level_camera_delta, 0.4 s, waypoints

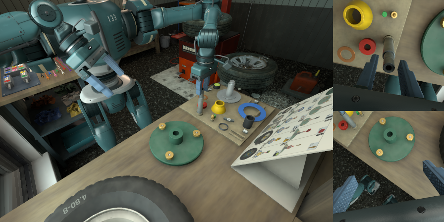R -173 235 418, 54 84 -2, -5 1 -100, 110. L 131 380 561, 0 100 0, -74 0 -67, 34. Base. Camera 526, -4 66 75, 100 6 0

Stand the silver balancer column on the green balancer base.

R500500500 L500517500500500500500 B500500500
